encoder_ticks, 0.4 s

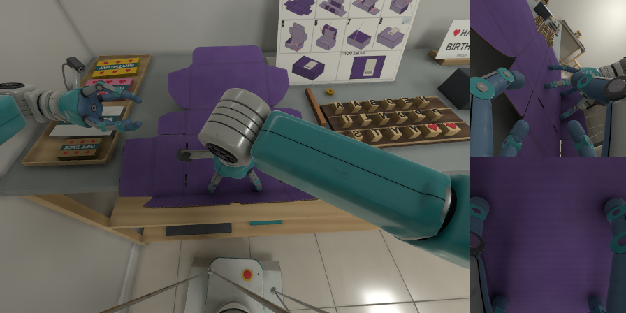R joints 24 0 -58 81 3 -82 104, 368 15 822, 34 3 -94, 73 -64 24, 126, tips 0 -75 122, 73 0 123, 0 74 122, -75 0 122. L joints 25 14 23 42 82 -102 72, 448 244 908, 10 -99 -13, 7 -13 99, 62, tips 0 38 123, 37 0 123, 0 -38 123, -38 0 123. Torso joints 602. Base. Head 3 56. Camera 145 3 1184, 57 3 -82, 4 -100 0
2324,2045,1388,2964,2086,1118,3237,126,0,-75,122,73,0,123,0,74,122,-75,0,122,2330,2212,2304,2532,2986,893,2863,62,0,38,123,37,0,123,0,-38,123,-38,0,123,602,0,0,2048,2077,2681

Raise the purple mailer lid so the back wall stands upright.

2278,2076,1301,3004,1898,1190,3351,126,0,-73,123,74,0,123,0,73,123,-70,0,124,2335,2215,2304,2523,2986,893,2861,62,0,38,123,37,0,123,0,-38,123,-37,0,123,601,0,0,2048,2077,2680
